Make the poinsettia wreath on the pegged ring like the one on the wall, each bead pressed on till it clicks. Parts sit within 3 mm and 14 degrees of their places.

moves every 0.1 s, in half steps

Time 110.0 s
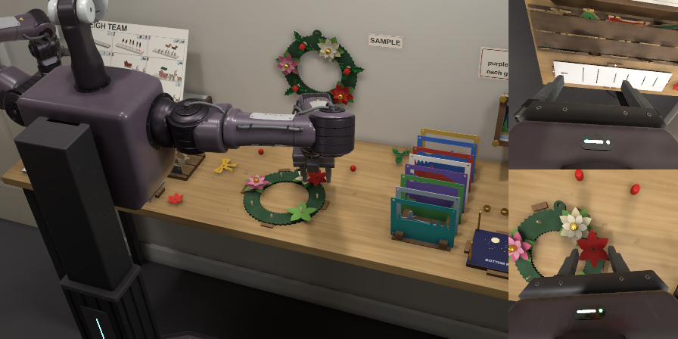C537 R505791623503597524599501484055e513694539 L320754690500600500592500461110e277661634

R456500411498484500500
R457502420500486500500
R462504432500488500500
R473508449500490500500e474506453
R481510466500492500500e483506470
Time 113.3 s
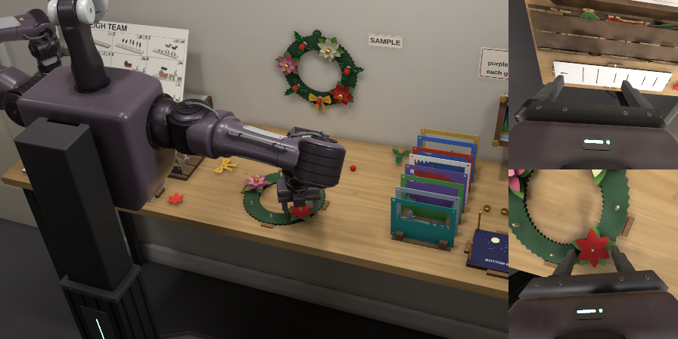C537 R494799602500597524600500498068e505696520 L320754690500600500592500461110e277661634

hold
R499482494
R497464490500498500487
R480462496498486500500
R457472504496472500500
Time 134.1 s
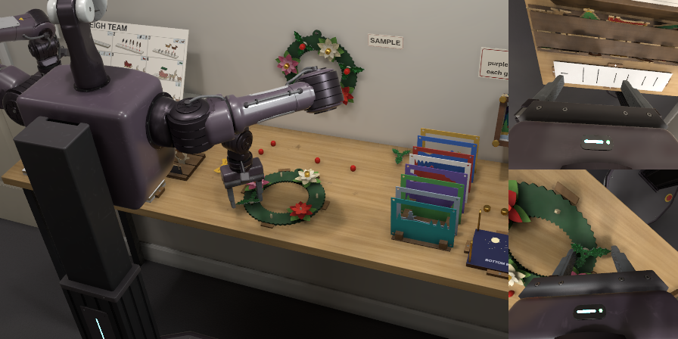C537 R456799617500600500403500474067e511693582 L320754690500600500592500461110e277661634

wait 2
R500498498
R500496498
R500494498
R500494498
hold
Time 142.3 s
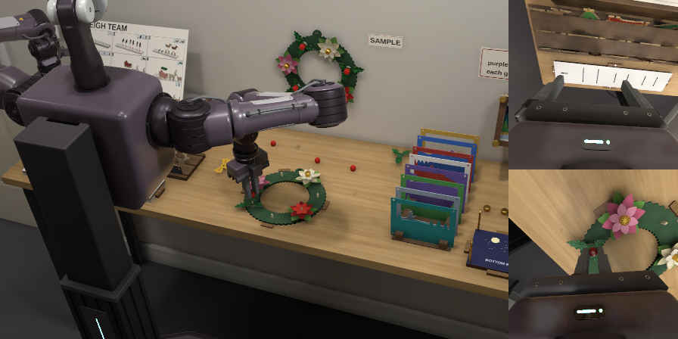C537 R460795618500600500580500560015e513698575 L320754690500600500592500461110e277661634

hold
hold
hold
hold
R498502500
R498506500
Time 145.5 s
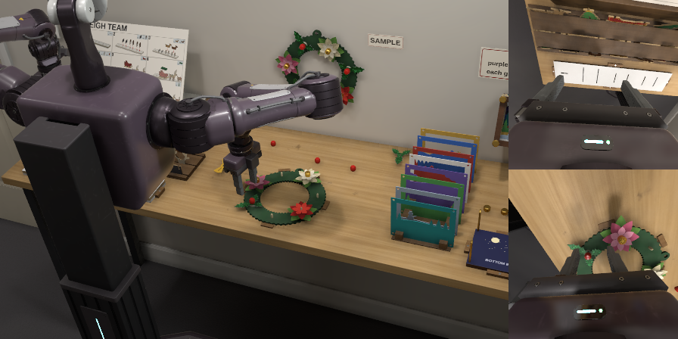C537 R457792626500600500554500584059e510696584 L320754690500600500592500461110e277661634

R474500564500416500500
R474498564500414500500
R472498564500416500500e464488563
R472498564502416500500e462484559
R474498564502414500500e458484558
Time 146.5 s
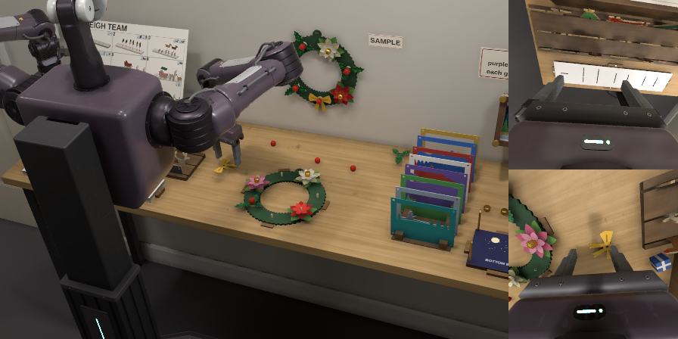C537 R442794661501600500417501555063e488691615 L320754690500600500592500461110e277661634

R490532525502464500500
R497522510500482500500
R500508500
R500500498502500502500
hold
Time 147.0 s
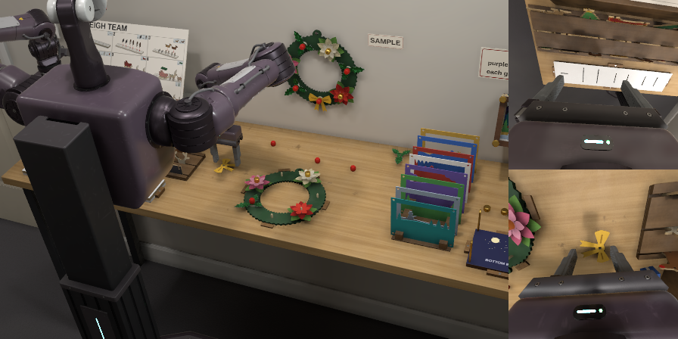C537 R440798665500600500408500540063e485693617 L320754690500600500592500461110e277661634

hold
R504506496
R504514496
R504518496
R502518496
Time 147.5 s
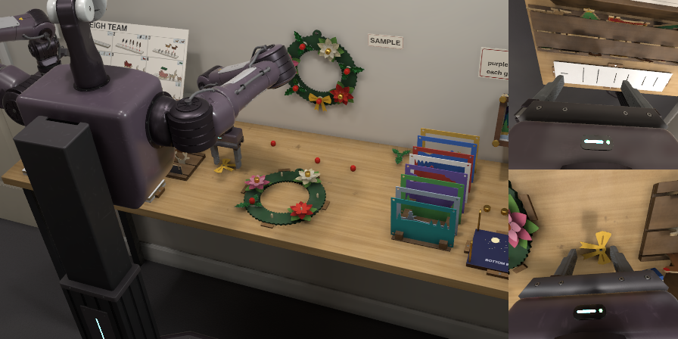C537 R441801665500600500409500541063e485694617 L320754690500600500592500461110e277661634

R500512496
hold
hold
R502498498500498500486
hold
hold
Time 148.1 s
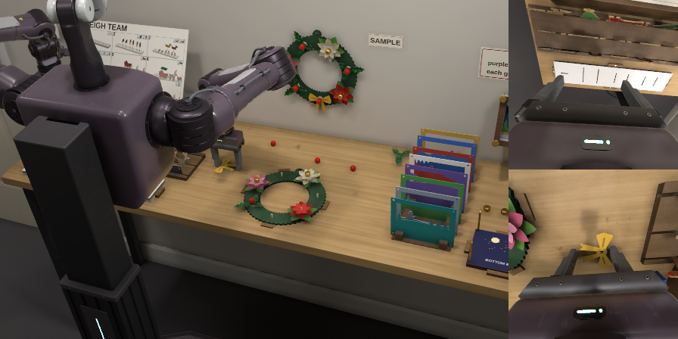C537 R441803665500600500408500540063e484695618 L320754690500600500592500461110e277661634

hold
hold
R500500498500502500497
hold
hold
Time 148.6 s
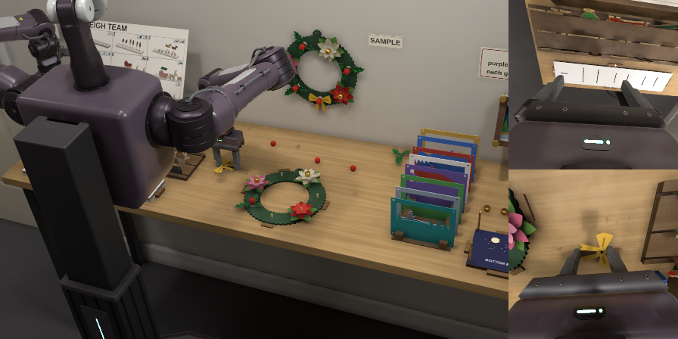C537 R441803665500600500409500540051e484695618 L320754690500600500592500461110e277661634

R500472496
R503444492
R510442477500512500500
R520456456500528500500
R533476431500544500500
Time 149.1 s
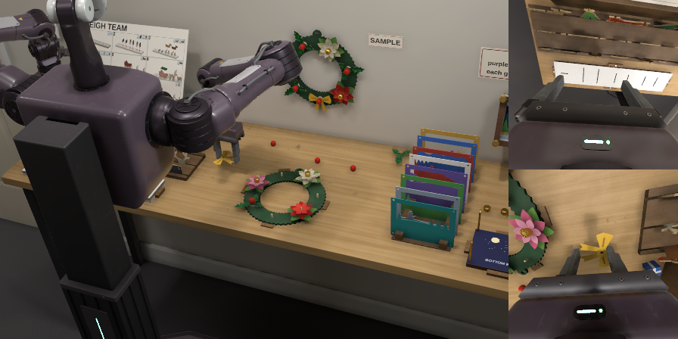C537 R443792660500600500413500550051e490690613 L320754690500600500592500461110e277661634

R543492412500558500500e558498439
R548500396500568500500
R551500390500572500500
R551500386498574500500
R553500386498574500500
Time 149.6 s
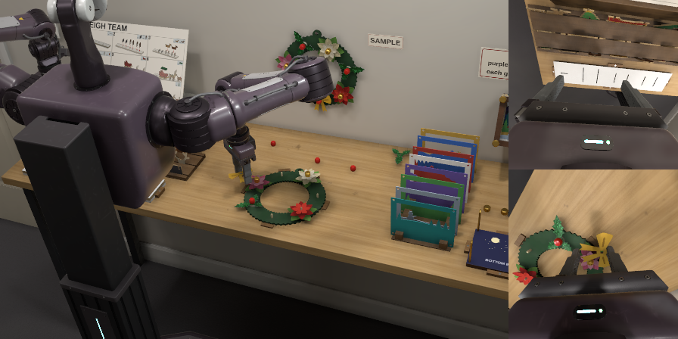C537 R456791633500600500460500591051e508692590 L320754690500600500592500461110e277661634

R553500386500574500500
R551502388500574500500
R548506398500568500500
R543514410500560500500
R531524431498544500500
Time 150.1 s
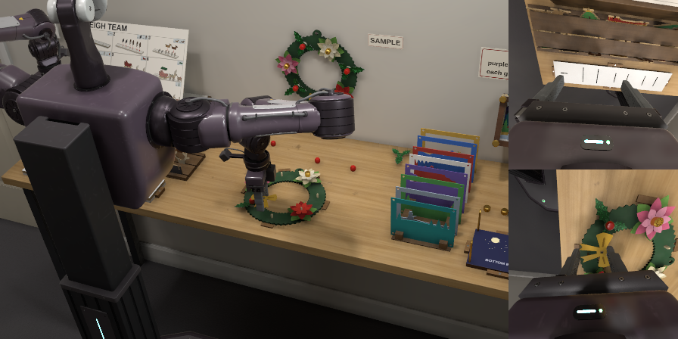C537 R469793604500600501524499597051e515694554 L320754690500600500592500461110e277661634

R521528452498530500500
R512518477500516500500
R505506492
hold
hold
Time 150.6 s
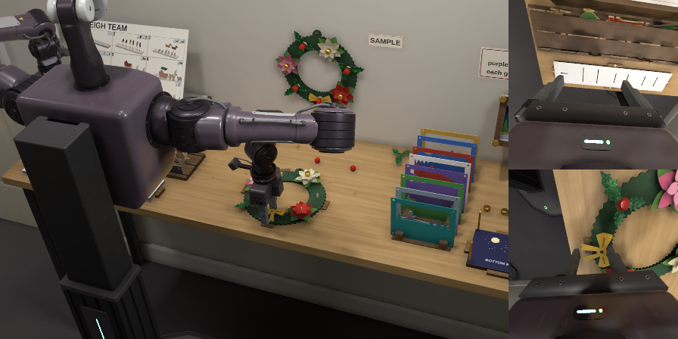C537 R472797598500600500538500593051e514695546 L320754690500600500592500461110e277661635

hold
hold
R498502500
R498506498500502500500
R498508498
R500508498
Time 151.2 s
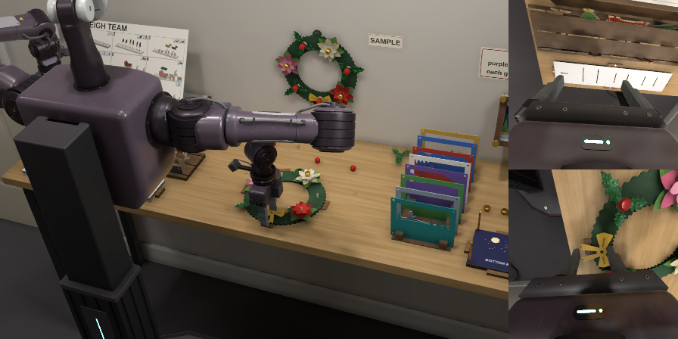C537 R472798598500600500539500592051e514696547 L320754690500600500592500461110e277661634

R500508498
R498506498
hold
R500500498
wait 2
R500504498
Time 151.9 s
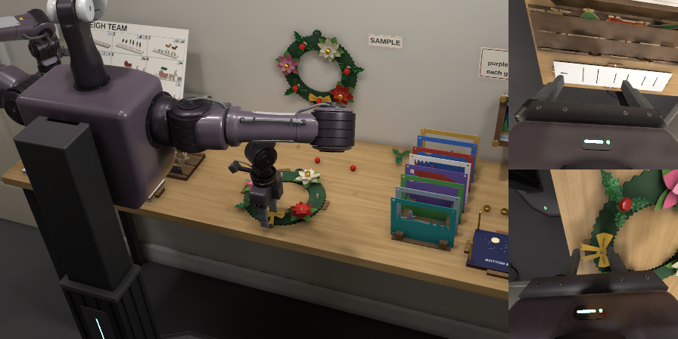C537 R472799598500600500539500592051e514696547 L320754690500600500592500461110e277661634

R500508498
R500508498
R500506498500500500509
R500504498
hold
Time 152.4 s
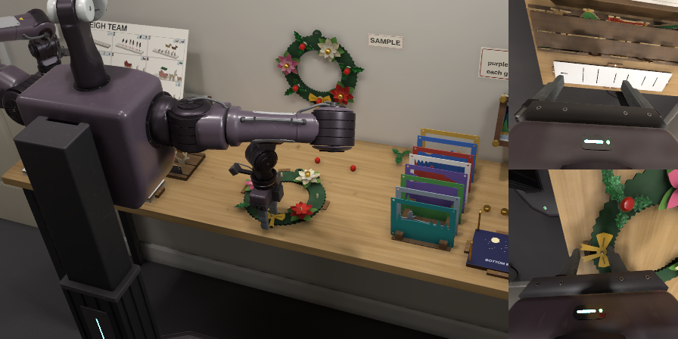C537 R472801598500600500539500592051e515697548 L320754690500600500592500461110e277661634

hold
hold
hold
hold
hold
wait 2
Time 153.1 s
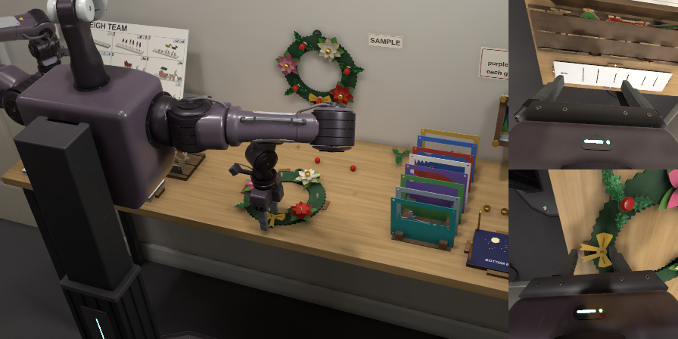C537 R472801598500600500539500592060e515697548 L320754690500600500592500461110e277661634

R498474498
R502452502500502500469
R510452517500512500500
R522464538500524500500
R536480564500538500500e506488545
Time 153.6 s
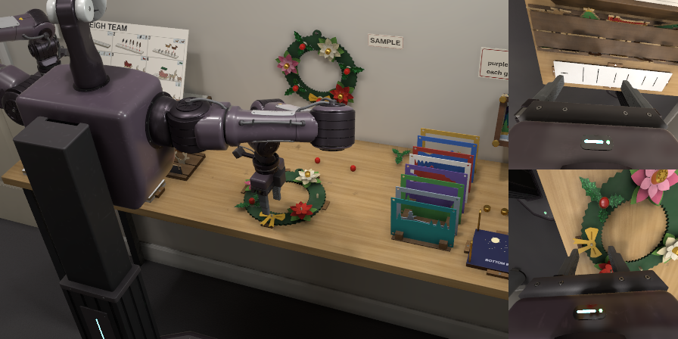C537 R475791604500600500550500586048e515694548 L320754690500600500592500461110e277661634

R548494583500548500500e506486563
R557498596500556500500
R561498602500562500500
R560498604502564500500
R560498604502564500500e491498577
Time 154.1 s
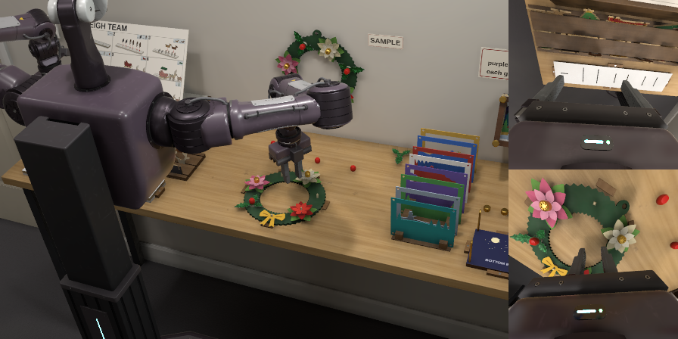C537 R491791632500600500589500546029e515693566 L320754690500600500592500461110e277661634

R560498604500564500500e484500587
R561500602500564498500e478506588
R555506594502560498500e474512580
R549514581502550500500e471516576
R538526562500538500500
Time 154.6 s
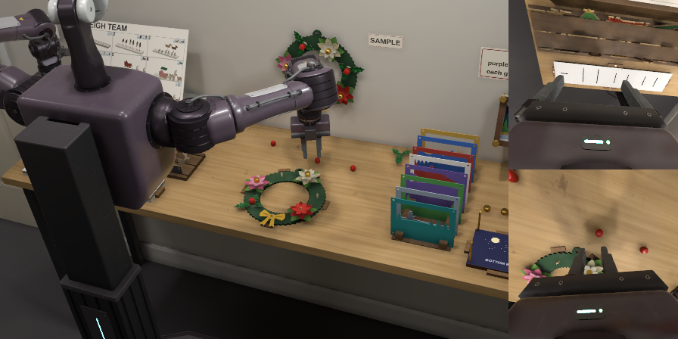C537 R506794658499600500600501493029e509694588 L320754690500600500592500461110e277661634

R528532541500526498500
R514520519502514498500
R506506503
hold
hold
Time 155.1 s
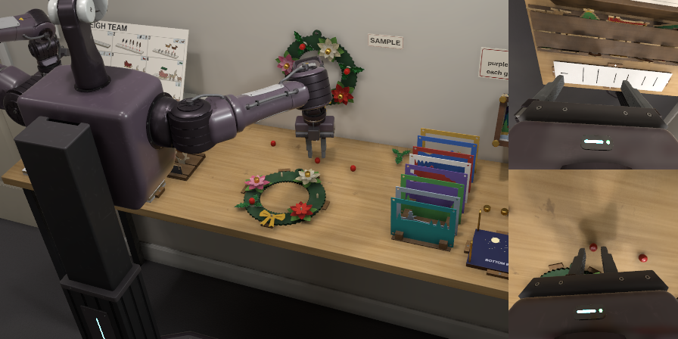C537 R509797662500600500599500484029e505698594 L320754690500600500592500461110e277661634

hold
hold
R500506498
R502514500
R502518498
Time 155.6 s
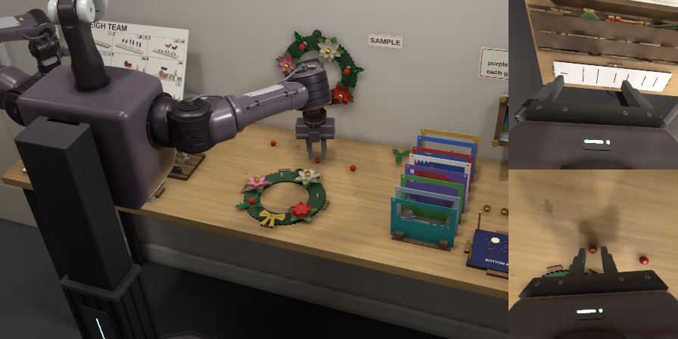C537 R509800663500600500599500484029e505699595 L320754690500600500592500461110e277661634

R500518498500500500471
R500512498
R498506498
hold
hold
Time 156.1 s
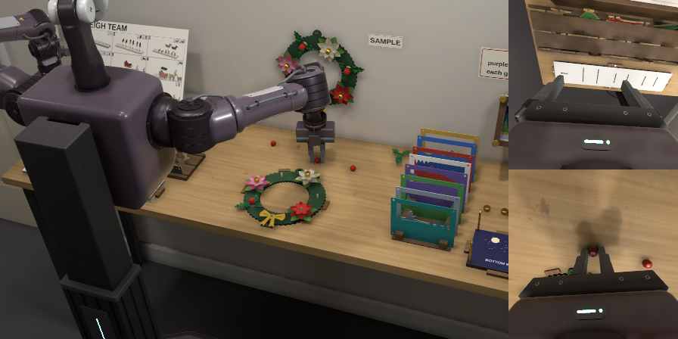C537 R509802662500600500599500484016e504700595 L320754690500600500592500461110e277661634

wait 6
R500498496
hold
hold
R498498498
hold
R500494498
R500472498
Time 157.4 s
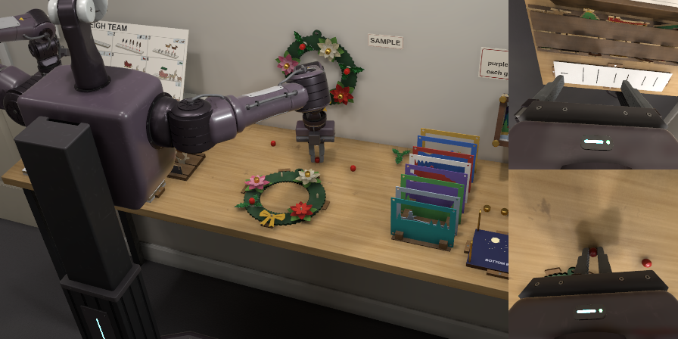C537 R509801662500600500599500484015e504700595 L320754690500600500592500461110e277661634

R499450494
R492448481500496500500
R481458466500492500500
R469476445500488500500
R460492430500484500500e523488448
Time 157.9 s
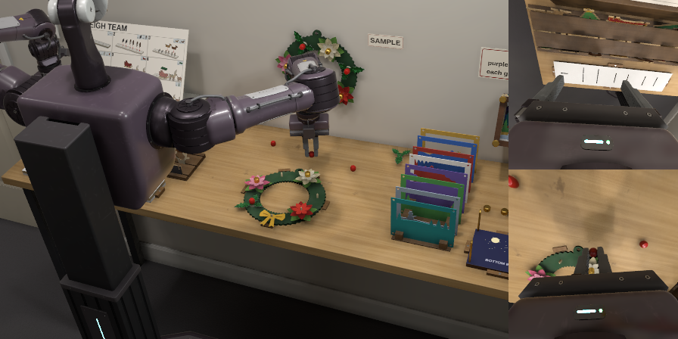C537 R504791654500600501600500491015e509695586 L320754690500600500592500461110e277661634

R455500421500480500500
R452500415498480502500
R450500411498480502500
R450500411500478500500
R450500413500478500500
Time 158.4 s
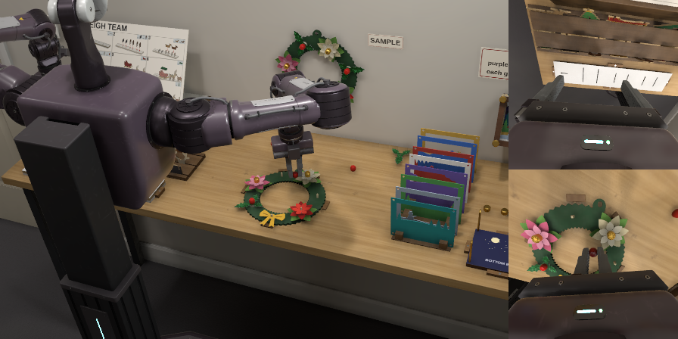C537 R490791630500600501599499511015e514694568 L320754690500600500592500461110e277661634

R450500413500478502500e505498446
R450500413500478502500
R450500415500480500500
R453506421498482500500
R460512430498484500500
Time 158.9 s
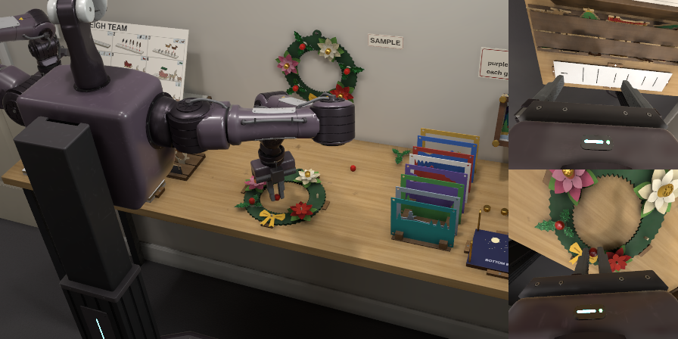C537 R477792608500600500595500530015e515695553 L320754690500600500592500461110e277661634

R471520447500488500500
R479524464500490500500
R490516481
R497504494
hold
hold
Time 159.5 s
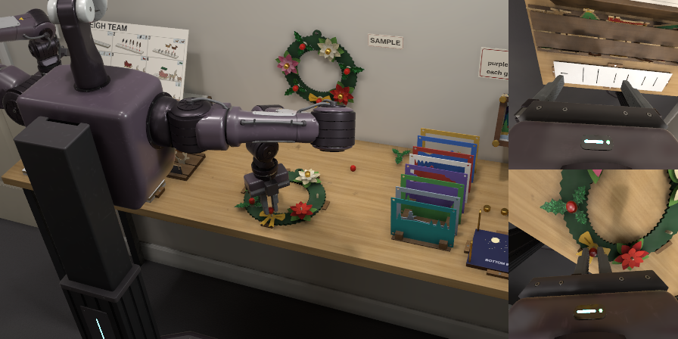C537 R473796602500600500593500536015e515696549 L320754690500600500592500461110e277661634

R500502498
R500506498
R500508498
R500508498
R500508498
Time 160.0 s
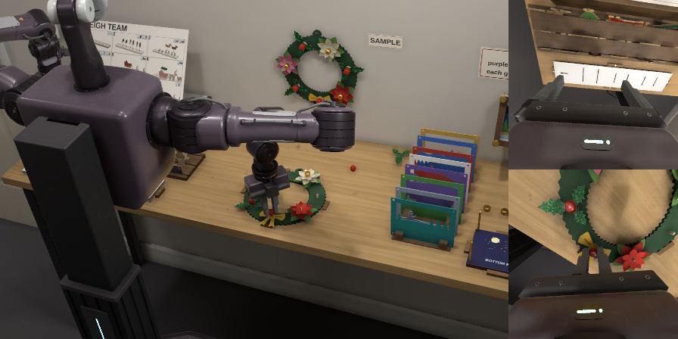C537 R473797602500600500593500536015e515697549 L320754690500600500592500461110e277661634

R500508498
R498508498
R498510496
R498510496
R498508496
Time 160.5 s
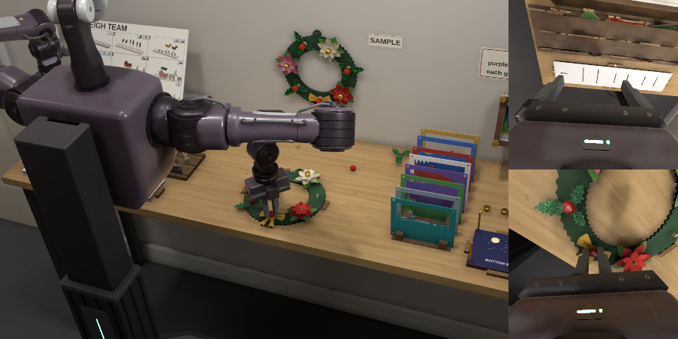C537 R473799602501600500593499536015e515697550 L320754690500600500592500461110e277661634

R498508496
hold
hold
R498504496500500502512
R498502496
R498500496
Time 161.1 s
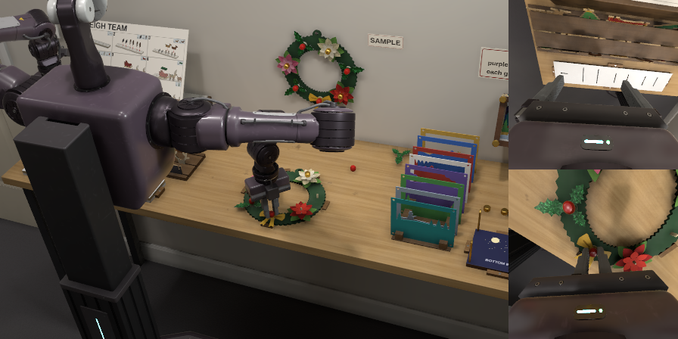C537 R473799602500600500593500536015e515697549 L320754690500600500592500461110e277661634

hold
hold
hold
hold
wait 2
R500480498
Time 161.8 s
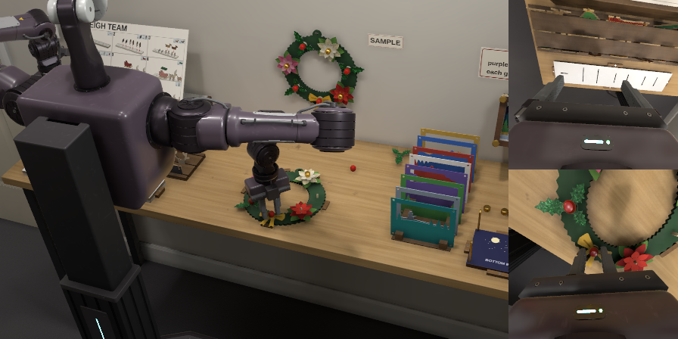C537 R473799602500600500593500536027e515697549 L320754690500600500592500461110e277661634

R500464500500500500540
R495464516502496500540
R489472533504492500540e505488533
R483484555506490503540
R479494574508486505540
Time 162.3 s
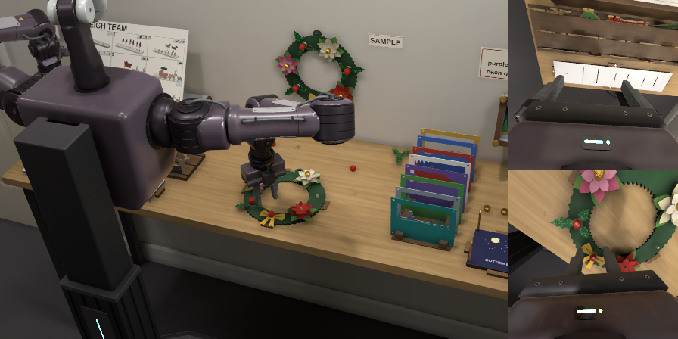C537 R470792611498600504591500541044e515695554 L320754690500600500592500461110e277661634

R476498586510484505540
R471500590510484505539
R471498592512482505500
R471498592512482505500
R471498594509482507500e483502571
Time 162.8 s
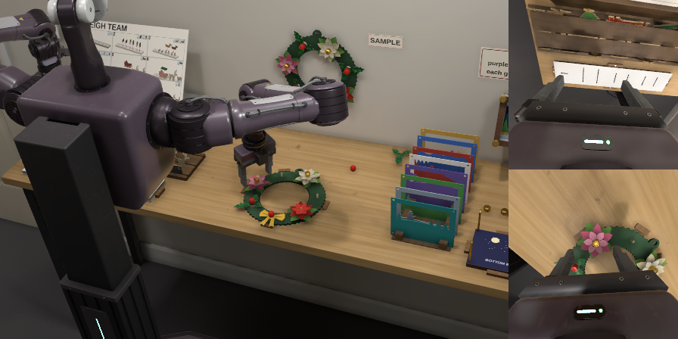C537 R463792637492599512583500556081e513696574 L320754690500600500592500461110e277661634

R471498594509482507500e479498570
R473498594511484507500e478500562
R473498592511484507500
R473500592509482507500
R473498592509482507500
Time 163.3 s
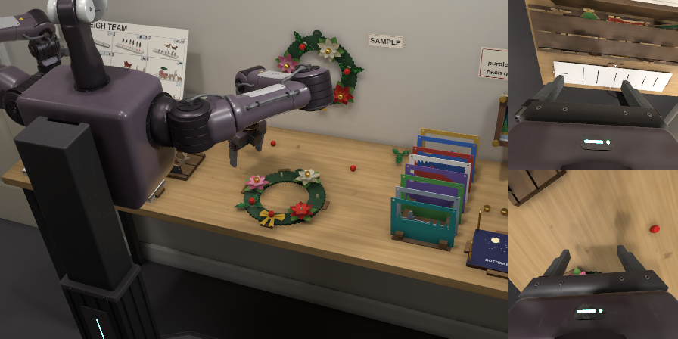C537 R455792663483597518572500569091e507697592 L320754690500600500592500461110e277661634

R473498592509482509500
R473498592509482509500
R473498592509484509500e452504566
R473498592507484509500
R473496592507482509500
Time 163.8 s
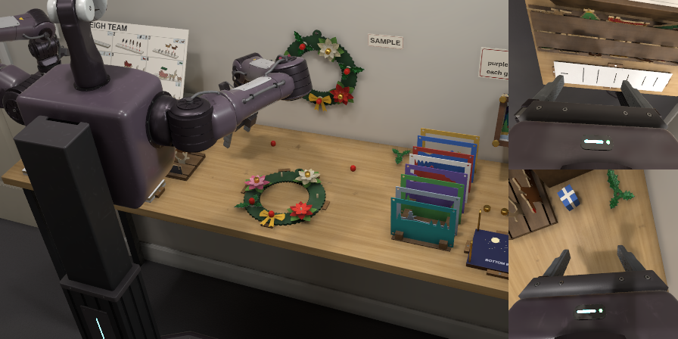C537 R447792690471594520559501580091e494698608 L320754690500600500592500461110e277661634

R473500590507482509500
R474504586507486509500
R475512576507488507500
R476522560506490505500
R478526542504494504500
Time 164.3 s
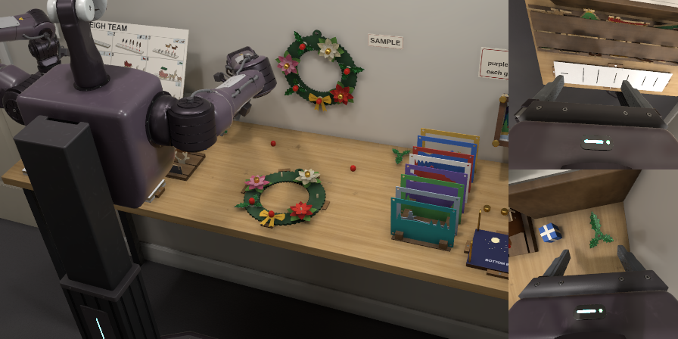C537 R439796711462590520548500588091e472703624 L320754690500600500592500461110e277661634

R488518521
R500504504502500500500
hold
hold
hold
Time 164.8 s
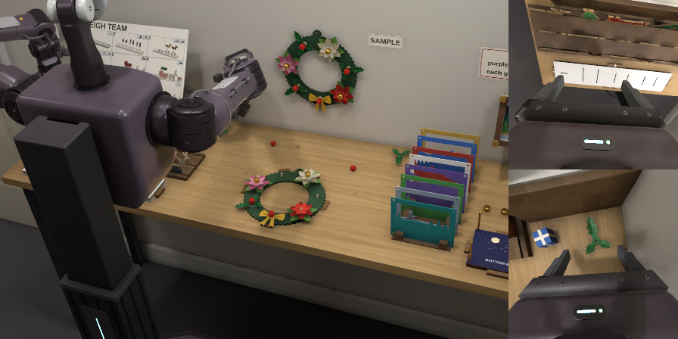C537 R439797713461590521548500588091e466706626 L320754690500600500592500461110e277661634

hold
hold
R501498494
hold
hold
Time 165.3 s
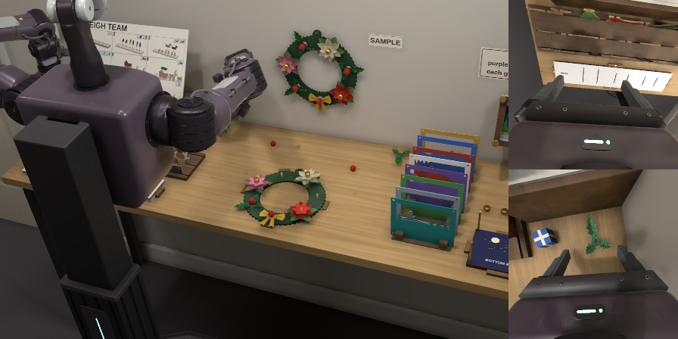C537 R439797713462590521548500588091e466706626 L320754690500600500592500461110e277661634

hold
hold
R496506496
R492516497
R490520499
R490516499
